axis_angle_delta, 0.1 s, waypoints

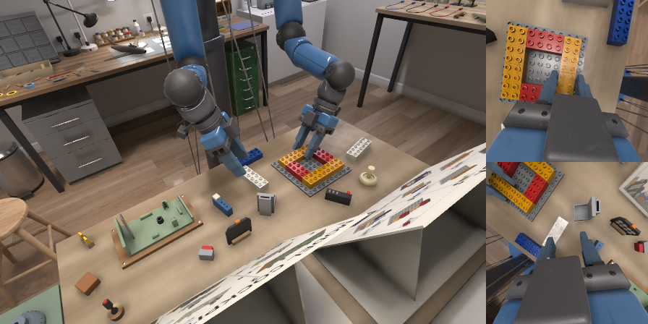R 373 -336 101, 37 25 -89, 57 -82 0, 50. L 423 -125 29, -12 -50 -86, -97 24 -1, 37. Base. Camera 729 -671 530, -54 52 -66, 74 67 -8

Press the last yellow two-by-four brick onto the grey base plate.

right position: 0.0 0.0 0.0
left position: 0.0 0.0 -0.1; rotation: 0.99 -0.10 0.01 0.4; gripper: 4.2
base: 0.0 0.0 0.0
